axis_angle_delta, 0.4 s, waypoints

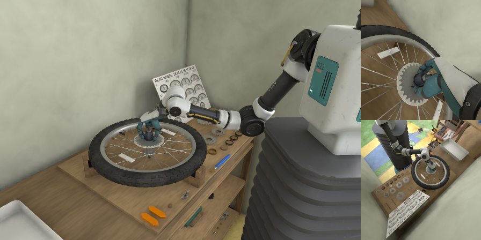R 520 -369 915, 1 -1 -100, 94 -34 2, 37, tips 15 20 124, 24 72 125, 6 73 125, -10 43 56, -22 42 51. Base. Camera 484 584 1477, -9 -89 -45, -100 8 4

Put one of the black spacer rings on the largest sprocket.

position: 0.0 0.0 0.0; gripper: 5.3; thumb: 0.0 -0.7 0.0; index: 0.0 0.8 0.0; middle: 0.0 0.7 0.0; ring: 0.0 -0.1 0.5; little: 0.0 -0.2 0.5
base: 0.0 0.0 0.0
